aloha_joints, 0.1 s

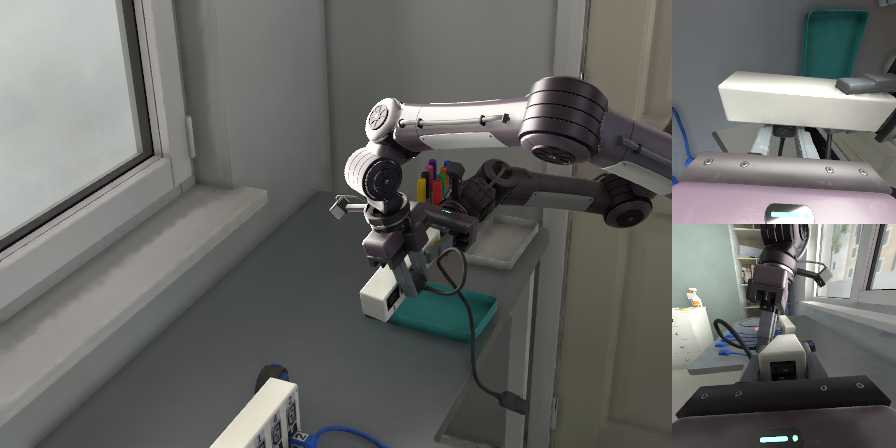R joints 27 16 -30 94 -44 5 -151, 553 104 950, 31 95 0, 95 -31 7, 45. L joints 122 21 -136 74 -70 56 -66, 537 177 934, -27 -18 -95, -33 -91 27, 29. Torso joints 634. Camera 287 1431 1690, 26 -85 -45, -96 -27 -4
[2.129, 0.364, -2.372, 1.287, -1.224, 0.975, -1.150, 0.26, 0.474, 0.287, -0.523, 1.632, -0.762, 0.094, -2.638, 0.41, 0.634]

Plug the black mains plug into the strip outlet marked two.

[2.128, 0.352, -2.383, 1.281, -1.235, 0.990, -1.157, 0.00, 0.463, 0.286, -0.516, 1.642, -0.737, 0.079, -2.646, 0.33, 0.634]
